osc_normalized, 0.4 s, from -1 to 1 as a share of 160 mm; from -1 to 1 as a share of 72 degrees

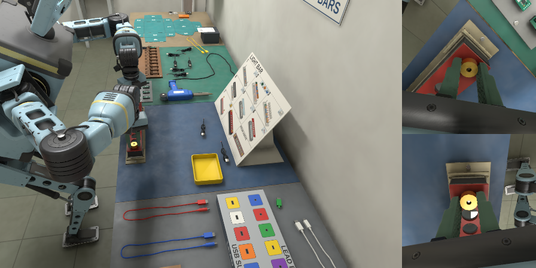R 377 -287 71, -1 0 -100, -100 -5 1, 23. L 417 -10 69, 0 0 -100, 92 39 0, 23. Base. Camera 364 -1052 770, 25 71 -66, 95 -30 4

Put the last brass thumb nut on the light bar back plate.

[-0.003, -0.002, -0.001, 0.000, 0.000, 0.000, 0.31, 0.001, 0.002, -0.001, 0.001, 0.000, 0.003, 0.31, 0.000, 0.000, 0.000]
